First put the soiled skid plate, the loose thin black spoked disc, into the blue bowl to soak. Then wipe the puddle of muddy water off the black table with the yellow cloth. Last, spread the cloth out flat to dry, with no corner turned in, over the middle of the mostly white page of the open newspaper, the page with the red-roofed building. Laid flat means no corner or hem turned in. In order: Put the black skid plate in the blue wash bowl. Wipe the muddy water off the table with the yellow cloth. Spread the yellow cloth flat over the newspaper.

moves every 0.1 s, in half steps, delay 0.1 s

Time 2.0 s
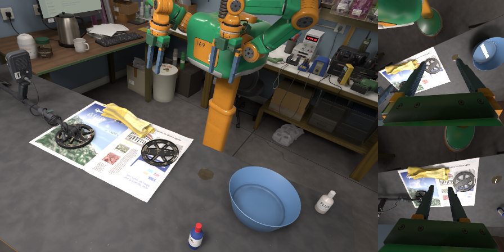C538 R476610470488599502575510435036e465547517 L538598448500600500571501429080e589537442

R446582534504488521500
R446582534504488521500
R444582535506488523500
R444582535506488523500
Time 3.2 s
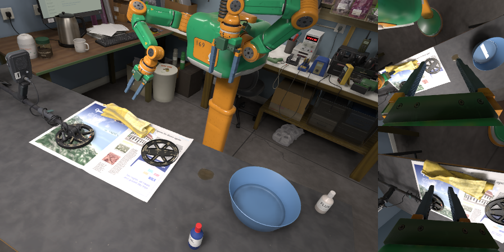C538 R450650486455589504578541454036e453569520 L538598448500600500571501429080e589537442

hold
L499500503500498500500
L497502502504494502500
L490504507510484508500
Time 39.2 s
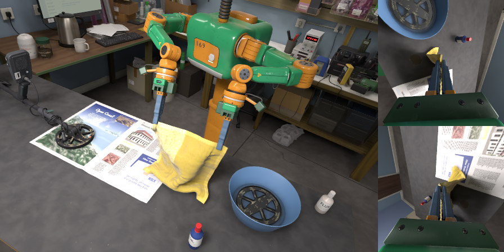C538 R485631414488586451538550578003e475571491 L536630389485591462460459418002e595576424

R540574564526500488500 L541574566518500491500
R539572563524500489500 L538572561516500492500
R537568552521500488500 L524570554514500493500
R532560541518500491500 L505566544513500494500
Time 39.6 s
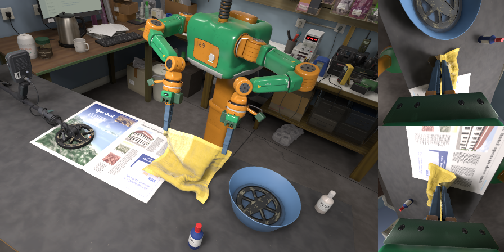C538 R495649428496595468542530586003e474577491 L546649404491596473458472414002e600580427

R522550526513500494500 L478562529509500496500
R515542512509500496500 L458560513506500498500e435508467
R508536502 L445556503e423506467
R505530497 L440550497500500500500e423512474
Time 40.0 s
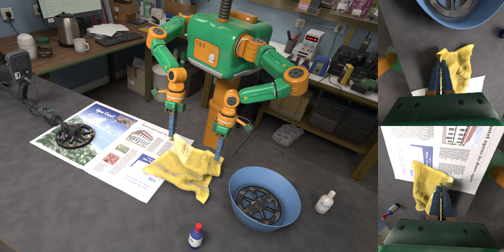C538 R500659432500597477543521588003e476584490 L540663408495598479457479412002e592582422

R502524496 L446546498
R502520499 L454542499
R501516502 L463534498
R502512503 L471528500
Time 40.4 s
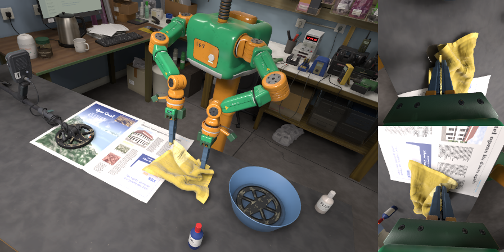C538 R500664431500597477543521588003e479588489 L531672408495598479457480412002e576586418

R502508503 L481520501
R501506504 L488512501
hold
hold
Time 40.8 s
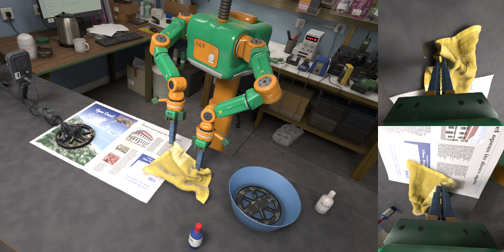C538 R500667431500597477543521588003e480590489 L526677407495598479457479412002e571589418

L499500503
hold
R499500503 L501500504
L507500514
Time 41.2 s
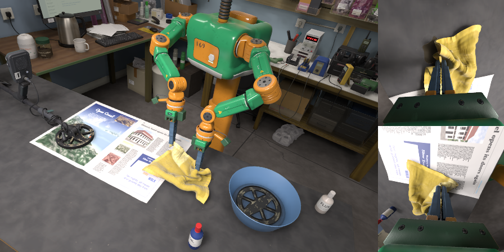C538 R500667431500597477543521588003e480590489 L526677407494598479457479412002e570589418

L515502526
L525502538
L529502541
L519500518
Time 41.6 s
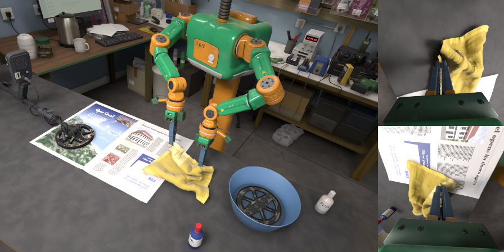C538 R500667431500597477543521588003e480590489 L530678413494598479457478412002e573589418

L506502487
L495502460
L490502449
L500500467
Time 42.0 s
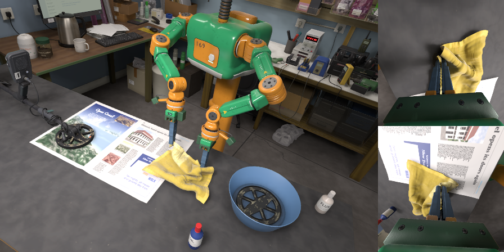C538 R500667431500597477543521588003e480590489 L530678408495598480457479412002e574589418

L511500495
L525500527
L533502546
L528504534
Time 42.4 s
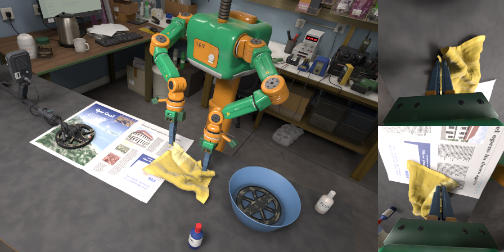C538 R500667431500597477543521588003e480590489 L534679408494598479457478412002e577589419

L517506508
L503504476
L493502454
L492500455
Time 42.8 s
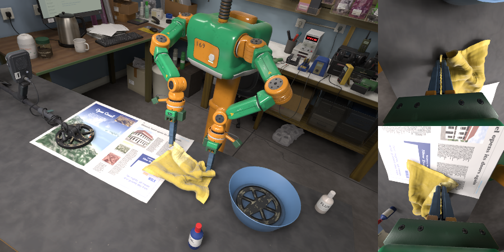C538 R500667431500597477543521588003e480590489 L536680407495598480457479412002e580589419

L501496473
L517494508
L530498538500500500500
L538504549
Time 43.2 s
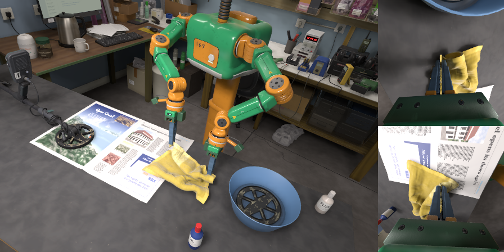C538 R500667431500597477543521588003e480590489 L538679404494598479457478412002e580589419

L541506547
L538504532
L530502516
L517502508
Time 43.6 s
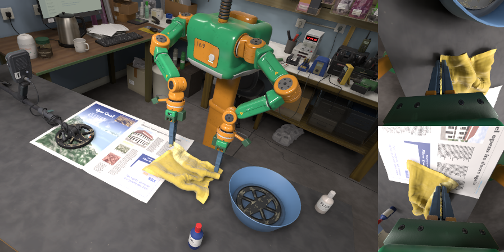C538 R500667431500597477543521588003e480590489 L546680412494598479457479412002e588589421

hold
hold
L499498503
L499496503
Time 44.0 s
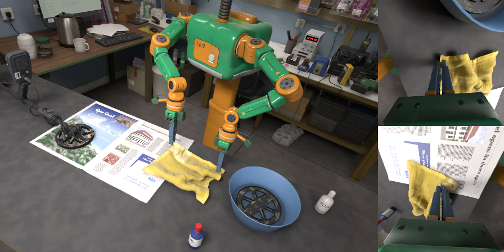C538 R500667431500597477543521588003e480590489 L547680412495598479457479412002e589589422

R492492503 L493490500
R484484501497500499500e491486501 L486480497498500501500
R473474499496500501500 L476462492497500502500
R461466499495500503500 L466444489495500503500
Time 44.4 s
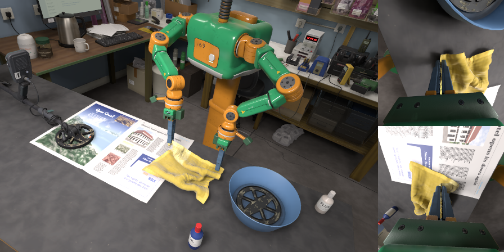C538 R498665430500597475543522588003e479588489 L545677411494597479457478412002e589588422

R450456497495500503500 L457430485493500504500
R443448494492500503500 L450420483492500503500
R441444494491500504500 L446416480492500503500
R438446493492500506500 L445416482492500506500
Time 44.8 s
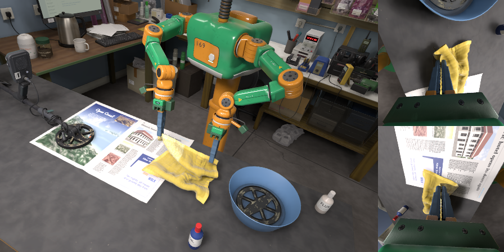C538 R487655429498596471542527586003e472583492 L536661407492596474458473413002e588584421

R438444493492500506500 L443416480490500507500
R437442492489500505500 L442416478489500505500e461468492
R433438489486500507500 L438418479487500506500e456466491
R430436489484500508500 L435422481486498507500
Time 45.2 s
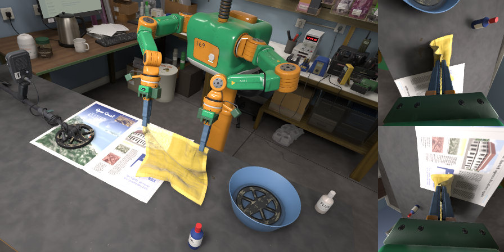C538 R473642426495593464541535584003e467577497 L524643402488594468459466416002e582578419

R427434488482500509500 L430424482484498508500
R426430487479502512500e484476523 L427426481482500509500
R425428485477502513500e487474520 L427426481481502511500
R425428485478500510500 L430428482481500511500
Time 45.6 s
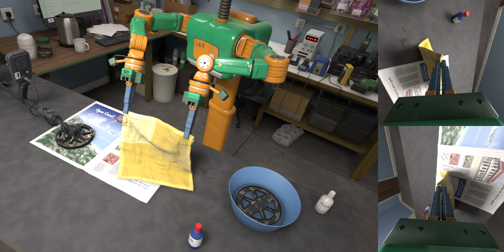C538 R457628423488587452538549578003e462572503 L508628398484589458462455420002e570572418

R425428485478500510500 L428428483481500511500
R428432485479500512500 L430428482481500511500
R435438488481500511500 L437436484482500509500
R446448490482502509500 L448446487484500508500
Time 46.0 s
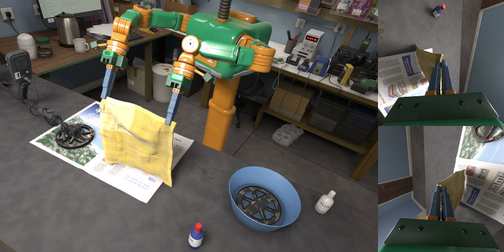C538 R440613419483578439534562571003e460569506 L493612394478582447465443426002e559566420

R462462494486502507500 L465460490487502506500
R479474497491500504500 L479474494492502506500
R493486500 L492486498495500503500
L498496501
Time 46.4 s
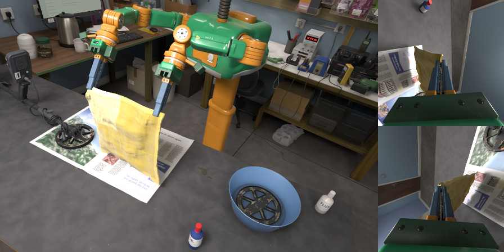C538 R433605417480572433532569565003e460569506 L486605392475577441467436430002e552563422

hold
hold
R502500503498500501500
hold
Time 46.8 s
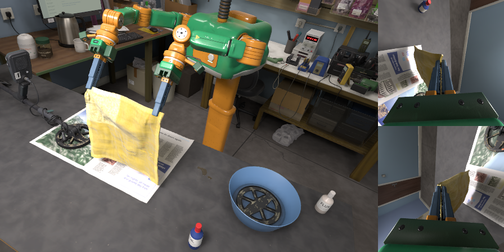C538 R433605417480572433532569565003e461569506 L486605392475577441467436431002e552563423

L504500502
hold
L503500501
hold
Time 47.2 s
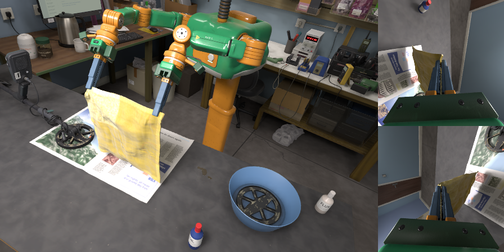C538 R432605417480571433531570565003e460569506 L486605391475577441467436431002e552563423

L502500503498500501500
L502498503
hold
hold
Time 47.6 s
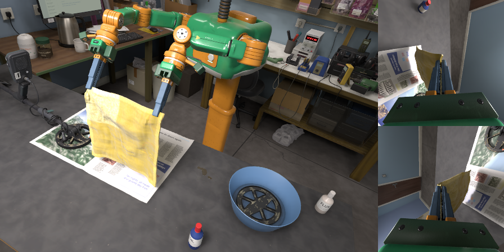C538 R432605417480571433531570565003e460569506 L486605391475577441467436431002e552563423

hold
hold
hold
hold
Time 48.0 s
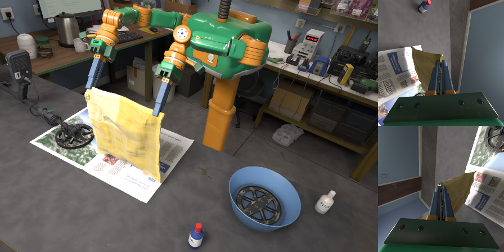C538 R432605417480571433531570565003e460569506 L486605391475577441467436431002e552563423

hold
hold
hold
hold
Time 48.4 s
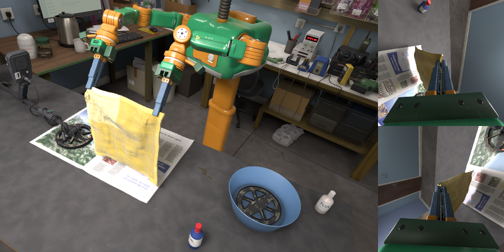C538 R432605417480571433531570565003e460569506 L486605391475577441467436431002e552563423

hold
hold
hold
hold
